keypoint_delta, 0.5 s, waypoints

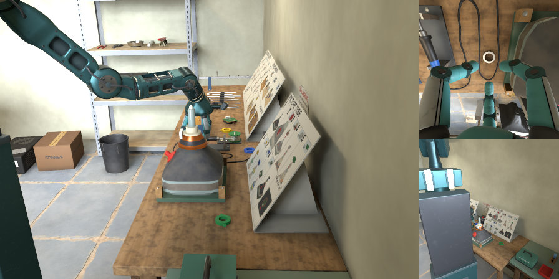R -49 480 1270, 0 100 0, -54 0 -84, 42, tips 0 -29 152, 26 15 152, -25 15 152. Base. Camera 1332, -1 36 93, 100 3 0

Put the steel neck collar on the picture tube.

R500516500498500496503500504t500500500i500500500m500500500 B500500500
